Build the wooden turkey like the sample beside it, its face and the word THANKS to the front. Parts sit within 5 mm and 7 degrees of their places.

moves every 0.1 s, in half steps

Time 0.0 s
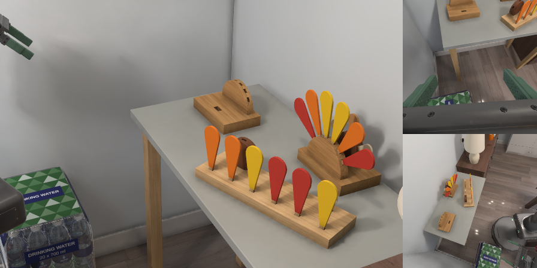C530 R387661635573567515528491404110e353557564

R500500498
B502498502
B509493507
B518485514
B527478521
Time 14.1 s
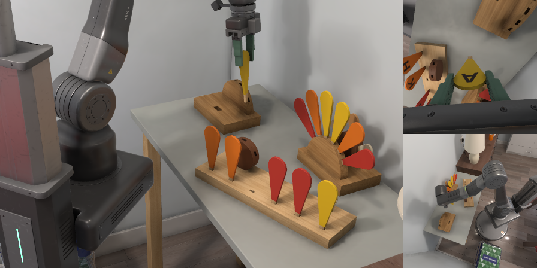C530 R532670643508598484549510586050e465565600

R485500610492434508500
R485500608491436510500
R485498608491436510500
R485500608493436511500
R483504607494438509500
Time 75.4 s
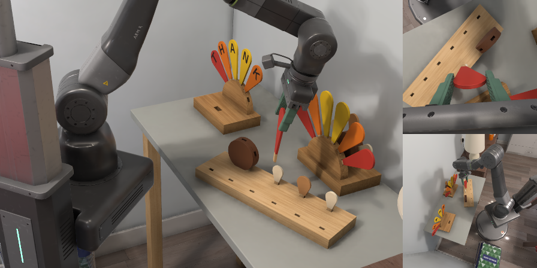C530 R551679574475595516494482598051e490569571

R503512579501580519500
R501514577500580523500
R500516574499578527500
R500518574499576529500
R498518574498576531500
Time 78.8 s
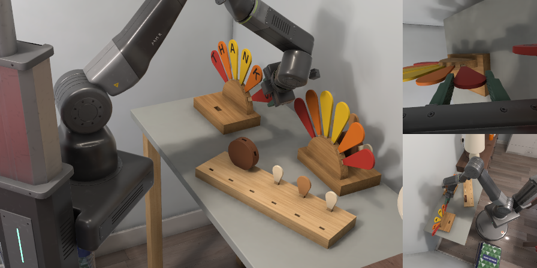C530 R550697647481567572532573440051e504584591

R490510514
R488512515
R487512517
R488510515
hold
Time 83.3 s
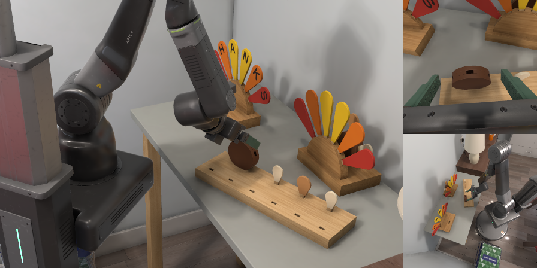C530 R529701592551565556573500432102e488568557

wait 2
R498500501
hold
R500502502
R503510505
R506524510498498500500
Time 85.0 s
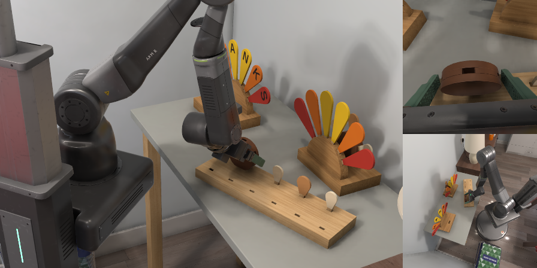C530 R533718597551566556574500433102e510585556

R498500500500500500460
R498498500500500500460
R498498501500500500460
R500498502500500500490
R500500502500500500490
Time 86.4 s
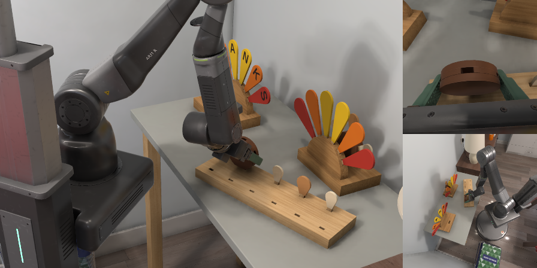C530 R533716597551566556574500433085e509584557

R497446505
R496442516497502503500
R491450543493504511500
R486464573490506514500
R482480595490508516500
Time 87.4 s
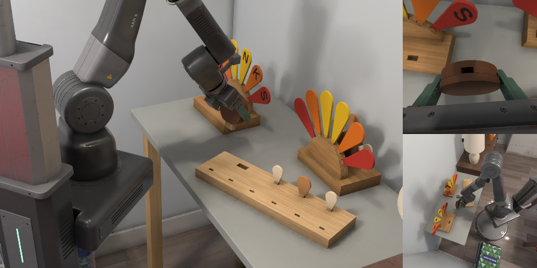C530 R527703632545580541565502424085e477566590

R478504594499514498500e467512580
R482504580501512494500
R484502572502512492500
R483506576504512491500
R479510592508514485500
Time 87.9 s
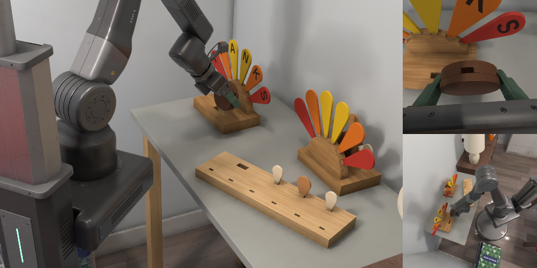C530 R522705654553577535556499417085e470570609

R476512595511514482500
R478514585511512482500
R484512562510508486500
R489510543508504492500
R492506523505502495500
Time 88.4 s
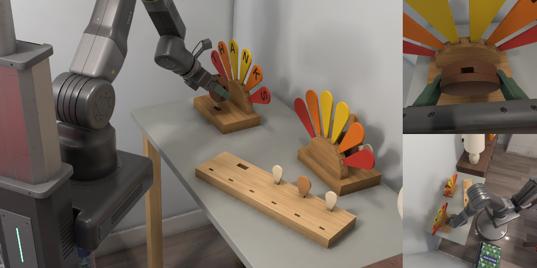C530 R518708674566566536548500412085e463580627

hold
hold
hold
hold
hold
R501498496
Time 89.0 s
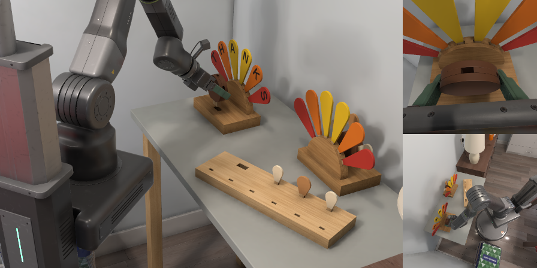C530 R517709675566566536548500412085e463580629

hold
hold
R499498498
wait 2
R502504499
R504508499
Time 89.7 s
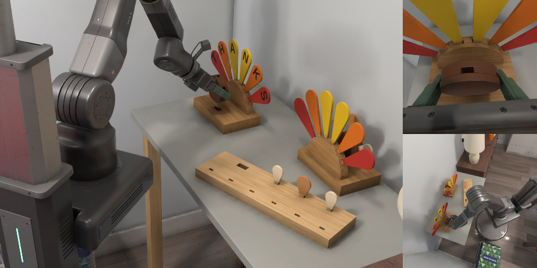C530 R518710675566566536548500412085e463581629

R504508499
R500506498
R499510498
R498514500
R498518500
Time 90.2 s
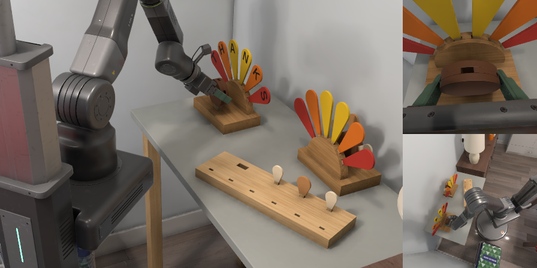C530 R518713675566566536548500412085e464583632

R499518498
R499518498
R499518498
hold
hold
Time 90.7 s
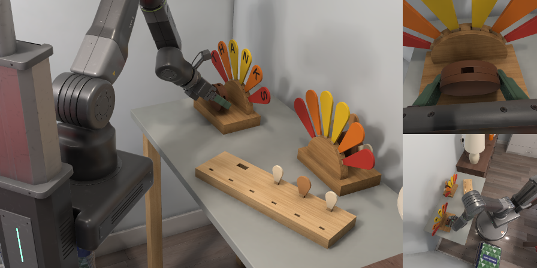C530 R518717675567565536548500412085e465587635

hold
R500500498500500500516
hold
hold
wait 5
R484484492
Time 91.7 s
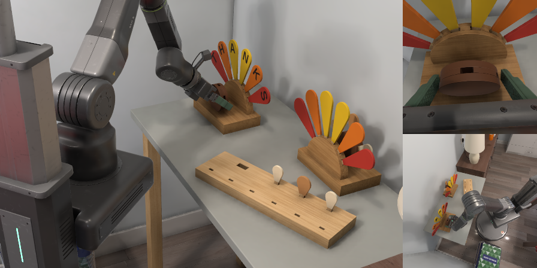C530 R518717675566566536548500412101e465587635

R468468481
R460458471
R467458461499500504460
R486464441494496509460
R508470420488494514460
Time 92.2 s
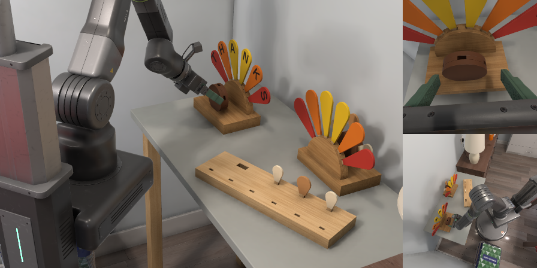C530 R511708666564568536549500413094e460576625

R527478404487492517460
R538482398487492517476
R543488397490490514500
R545490398493490513500
R545494398495490511500
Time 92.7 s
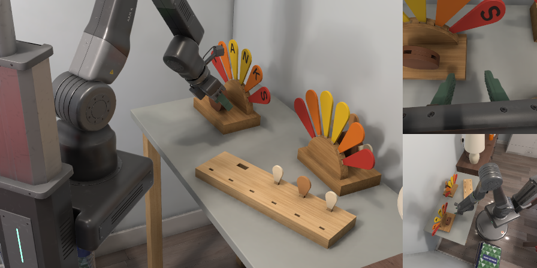C530 R519704643552579533555498417048e469567602

R547494398498490508500e539488419
R545496398501490504500e541494420
R547496398504490501500
R546498400505488497500
R546500402508488494500
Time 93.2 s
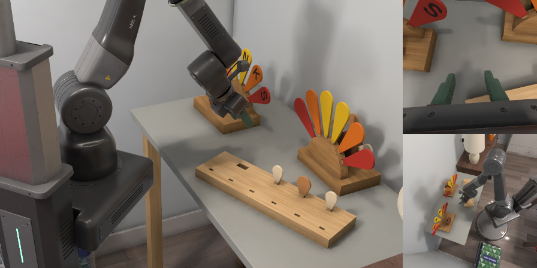C530 R532702616545581538563502422048e479565581

R546500400509490490500
R544502400510490486500
R544504400512490485500
R542508401512492485500
R537512412512494485500
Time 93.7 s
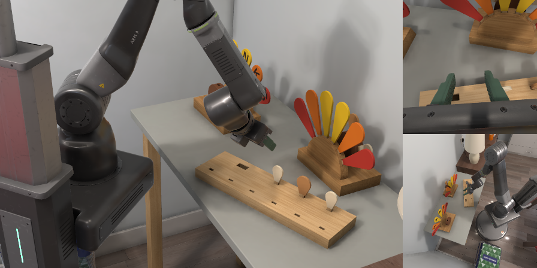C530 R545703587550570552571502429048e492571558

R529516427510494486500
R522518446507496487500
R514516462506496491500
R505510481
hold
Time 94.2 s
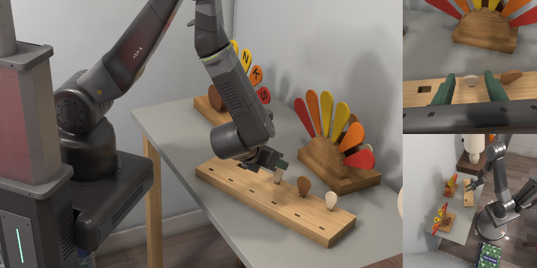C530 R551707573553561559574500433048e501579544

hold
hold
R500498502
hold
R501506504
R506516510
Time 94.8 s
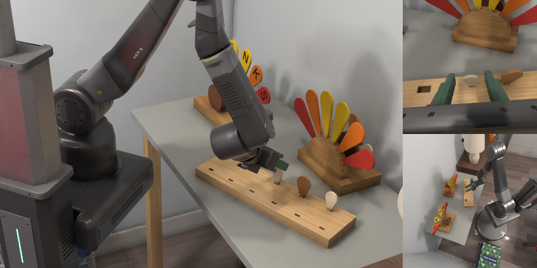C530 R551708574553561558574500432048e501579544

R511530513
R513540516
R509538513
R506526508500502500500
R503514505
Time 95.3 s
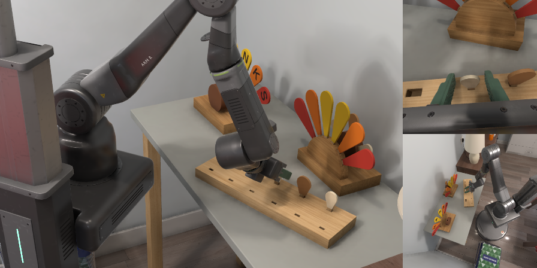C530 R554717577554561558573500432048e509587544

hold
hold
R498500500498500500460
R498500500498500500460
R498498501500500500460
hold
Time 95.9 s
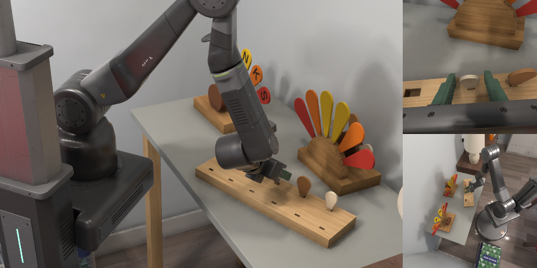C530 R554717577554562558573500432036e510587544

R500500502500500500464
hold
hold
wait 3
R498484500
R498468501
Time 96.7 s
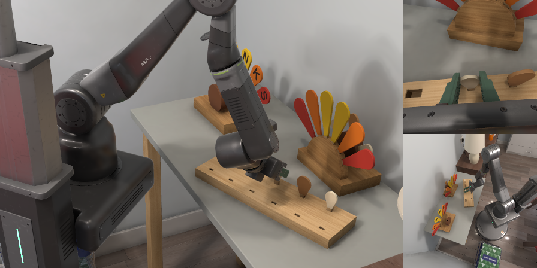C530 R554715577554562558573500432030e509586545

R496452509498500501500
R491444520494500500500
R480446546485498500500
R471456573477498500500
R465466590473500501500
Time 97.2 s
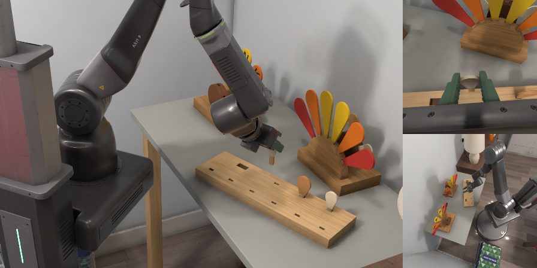C530 R550703586553568552574494433030e495572557

R461474595471500501500
R461480597471500499500
R460482599472500495500
R460484599473500493500
R458486599473500491500
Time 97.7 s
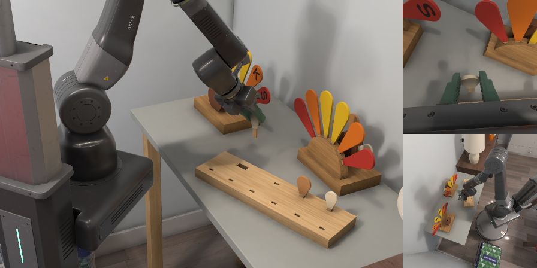C530 R539698614556578530573472437030e478564579

R458486599474500487500
R459486597477500484500
R458486599478502480500
R458486599479502478500
R458486599479502476500
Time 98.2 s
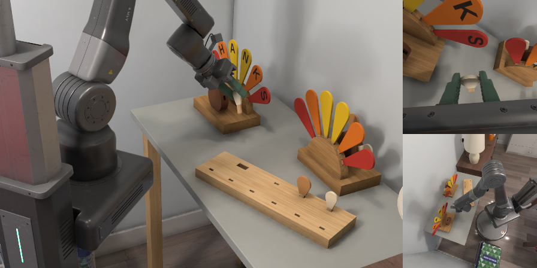C530 R529694641568572513565448445030e467565600

R459488597480502474500
R458488599482502473500
R458488599482502473500
R457488596483502471500
R457490596483502469500
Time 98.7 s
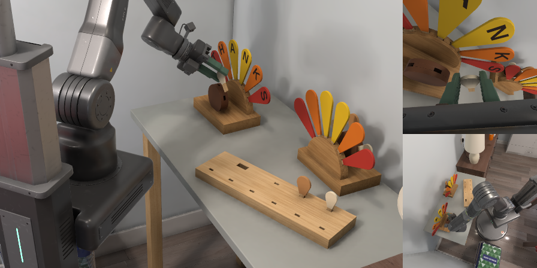C530 R518692667585553500548425454030e457574623

R457494596483502469500
R457500596483504469500
R460514591487504472500
R464530584488504474500
R475544560491506479500
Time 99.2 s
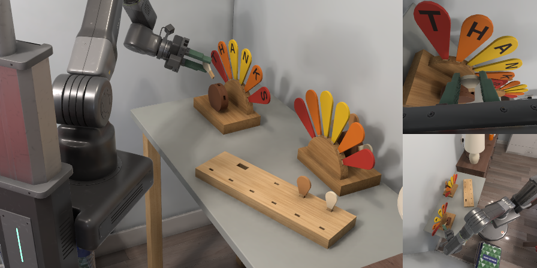C530 R507696692595530491525410464030e448594647

R484550537494506484500
R494542517496504491500
R499528506497502495500
R500512500
R500504498
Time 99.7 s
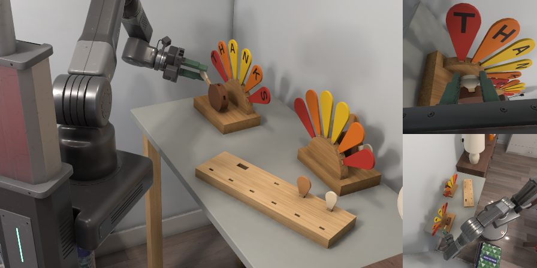C530 R506704695596523487518407467030e446608656

hold
hold
R505500495
R508502492500500502500
R509504488
R508504484
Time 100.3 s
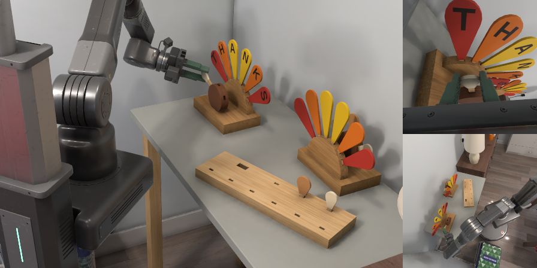C530 R507705694596524487519407467030e447607656

R509506480
R512508478
R512508478
R509506482
R505502489
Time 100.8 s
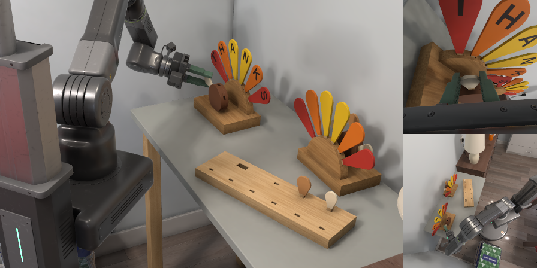C530 R510707689596524487519407467030e449607656

R501500494
hold
hold
R500500498500500500517
hold
R500498498
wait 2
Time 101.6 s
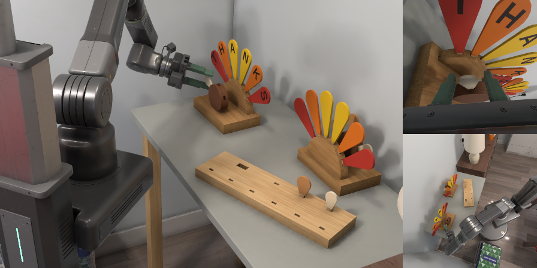C530 R510707689596524487519407467047e449607656

hold
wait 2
R488496499
R475492500
R461488498501500502500
R455486491503500505500
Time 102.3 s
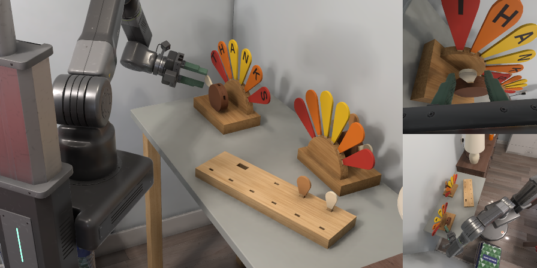C530 R504705689596525487520408467047e446606655

R468482463504500509500
R490480435505500514500
R517478416508500518500
R534480406509500521500
R548480401509500521500
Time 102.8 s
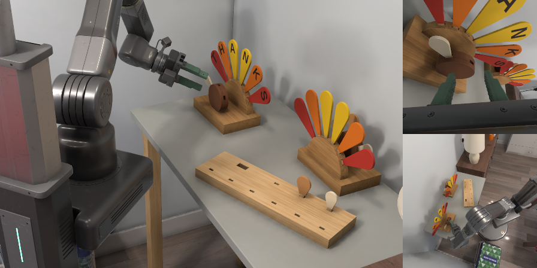C530 R506700670591540490533414461047e448591644

R554482402510500519500
R557484405512502519500
R557486407511502521500
R557490407513500522500
R557496407513500522500
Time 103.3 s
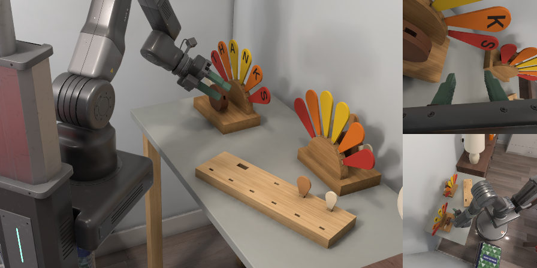C530 R521697645582557495548427452047e460575623

R555500407515500522500
R555500407517500523500
R555500407517498523500
R556500409517498521500
R554500409518500519500
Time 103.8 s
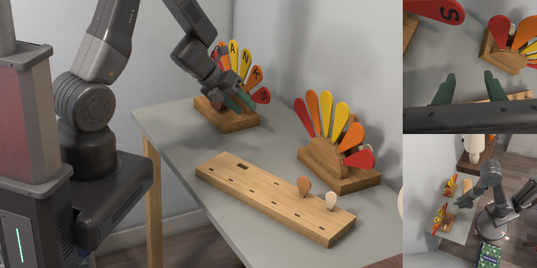C530 R536698621569572506562446443047e471566599

R554502409518500517500
R554502409519498513500
R554504409522498512500
R554504409522498512500
R554504409522498510500
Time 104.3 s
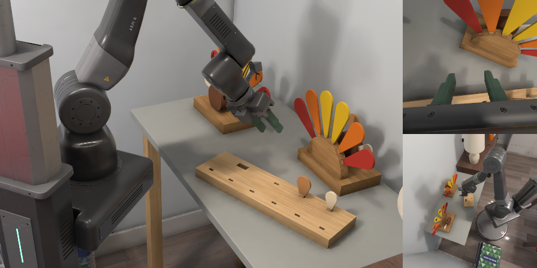C530 R551699596559578522569466436047e480565579

R554504409523498506500
R552504408524498502500
R552504410525498500500
R554504410525496500500
R554506410527496501500
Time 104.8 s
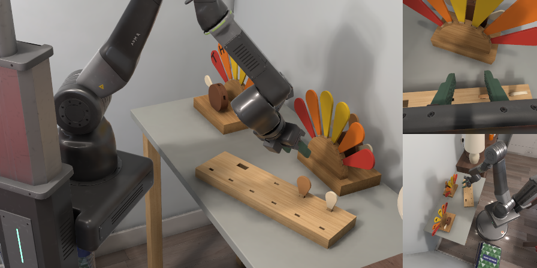C530 R566700572556572541571483432047e493571558

R552510410527498499500
R551512412525498498500
R548516415523496498500
R539520429519496499500
R529522443517498498500
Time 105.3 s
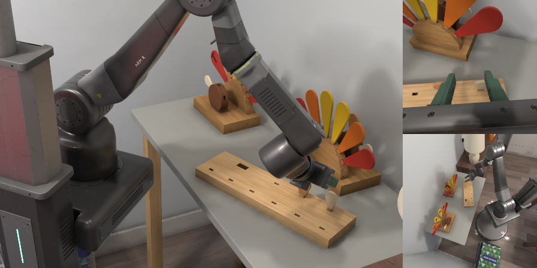C530 R578705550555561557573497432047e505584538

R519516466511500499500
R509510480506500500500
R504504493
hold
hold
hold
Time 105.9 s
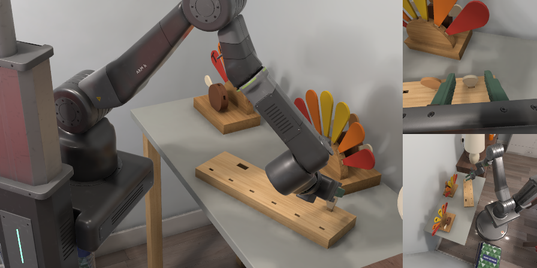C530 R580707546555558560574500432047e508590532

hold
hold
R497498505
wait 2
R500500502
hold
R500500502
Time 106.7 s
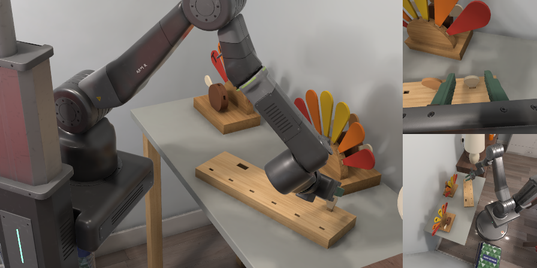C530 R580707547555558560573500432047e508589533

R503508505
R508520508
R512534511
R511540513
R507534512
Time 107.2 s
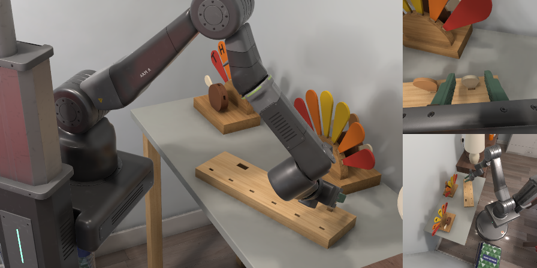C530 R582714549555558560574500432047e513594532

R506520510
R501510504
R500502502
hold
R500498502500500498460
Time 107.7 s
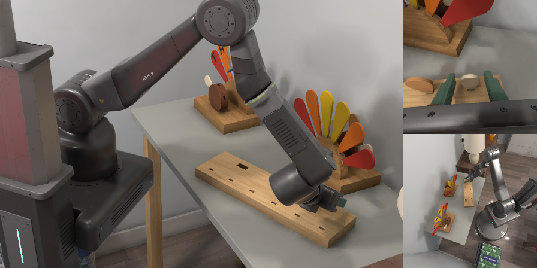C530 R583717550555558560573500432047e515597532

R500498502500500498460
R498500501500500500460
hold
R498498501500500500460
hold
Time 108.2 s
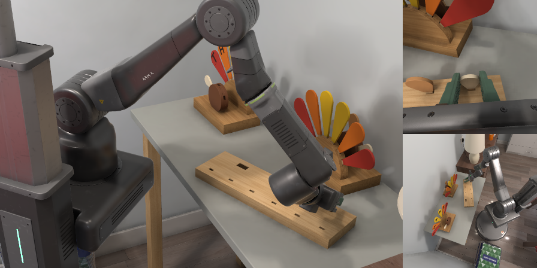C530 R583717550555558560574500432031e515597532

hold
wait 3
R500486500
R500472502
R496454507502500500500
R493446519503500503500
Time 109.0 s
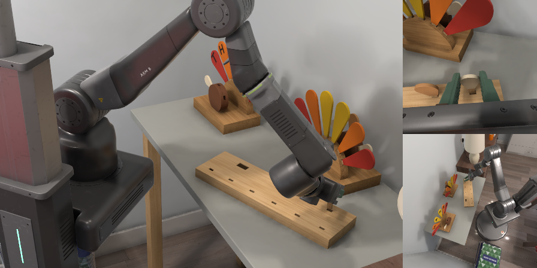C530 R583710550555557560573501432030e512593534

R487450544511504505500
R477464573520506509500
R464480592526508513500
R453490602529508518500
R445498604528508520500
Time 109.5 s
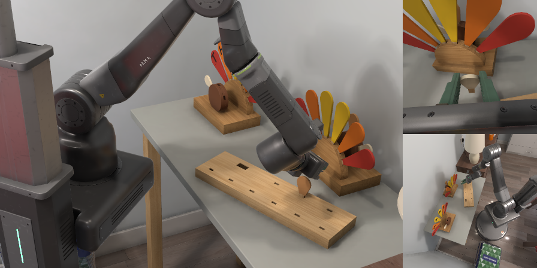C530 R575703572553551568567523430030e508586542

R443500601528508520500
R441500601528506520500
R441500601528506520500
R441500601528506520500
R439500600526506521500
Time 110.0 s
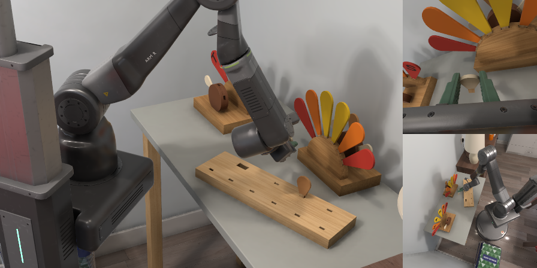C530 R560704598550542576555552435030e510586553

R439500600526506521500
R442500599526506521500
R442500599528506521500
R442500599528506521500
R442498599526506521500
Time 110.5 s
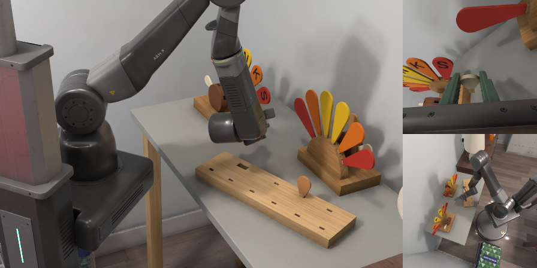C530 R545704625547533582539576447030e515590568

R442498599525506523500
R442500597525506523500
R446500591524506520500
R453498579521506516500
R461498562517504513500
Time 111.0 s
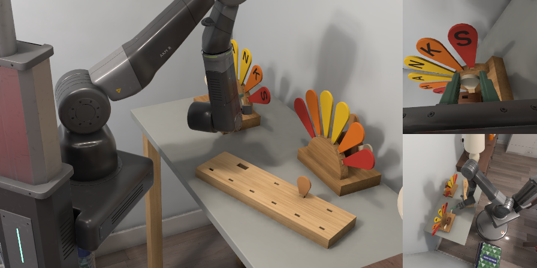C530 R532704647546525585522590461030e516596589

R473498543512502509500
R481498524507500506500
R489498510503500503500
hold
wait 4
R497498497
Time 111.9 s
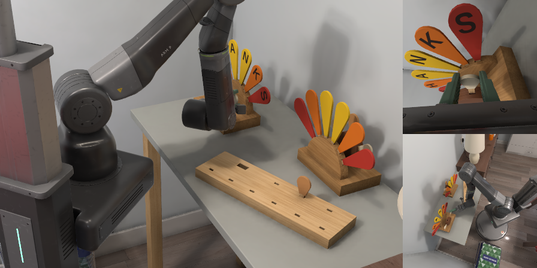C530 R528704653546522586517593467030e515598596

hold
hold
hold
R497500503500502498500
R496502509
R493504513499500498500
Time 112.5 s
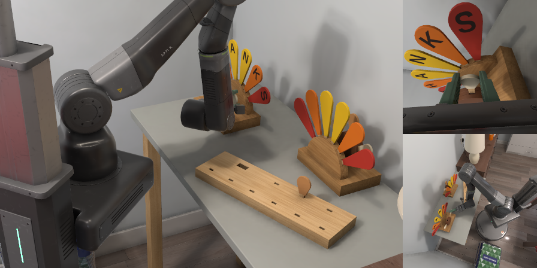C530 R528704654547522586517593467030e516599597

R490504514
R490506516500500498500
R487508519
R487508519
R490506516
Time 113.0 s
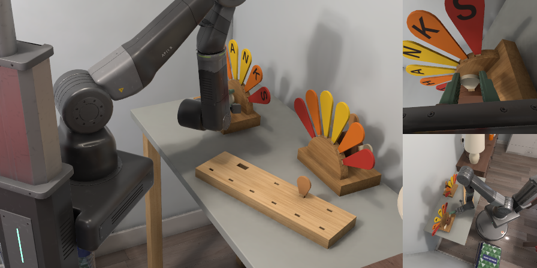C530 R526706659547522586518592467030e515602602

R494502509
R495500503
hold
hold
R498498500500500500517
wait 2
